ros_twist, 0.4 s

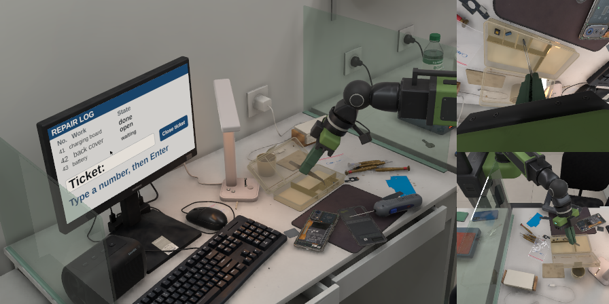R 443 -572 66, 30 -41 -86, 78 62 -3, 3. Camera 1571 524 1010, -54 -68 -49, -76 65 -5

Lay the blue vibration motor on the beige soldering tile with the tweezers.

twist: {linear: {x: 0.025, y: 0.036, z: 0.000}, angular: {x: -0.09, y: 0.09, z: 0.71}}
gripper: {position: 0.004}
